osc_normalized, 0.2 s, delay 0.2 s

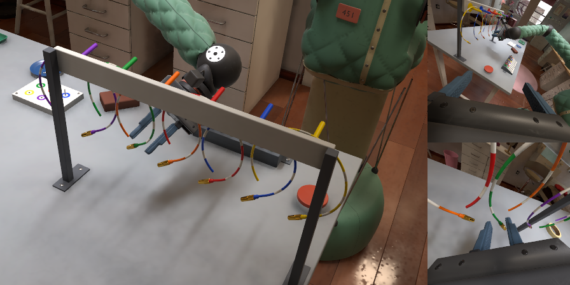R 910 -269 917, 81 -35 -47, 0 -80 60, 30. L 698 307 1022, 17 -91 -37, -95 -25 18, 110. Camera 1531 101 1494, -73 -27 -62, -40 91 8

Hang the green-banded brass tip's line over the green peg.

[-0.043, 0.014, 0.028, 0.000, 0.000, 0.000, 0.46, 0.000, 0.000, 0.000, 0.000, 0.000, 0.000, -1.00]
